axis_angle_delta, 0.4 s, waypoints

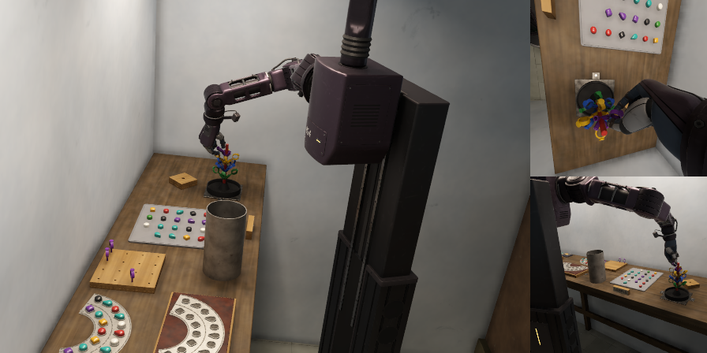R 192 -558 1014, -56 -45 -69, 67 24 -70, 6, tips 13 26 105, 13 53 105, 6 37 62, -8 34 55, -18 34 49. Base. Camera 683 1199 1740, -32 -86 -41, -95 31 10

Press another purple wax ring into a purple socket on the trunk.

position: 4.1 2.6 2.6; rotation: 0.01 -1.00 0.02 0.5; gripper: 0.6; thumb: 0.0 0.0 0.0; index: 0.0 0.0 0.0; middle: 0.0 0.0 0.0; ring: 0.0 0.0 0.0; little: 0.0 -0.1 0.2
base: 0.1 0.0 0.0
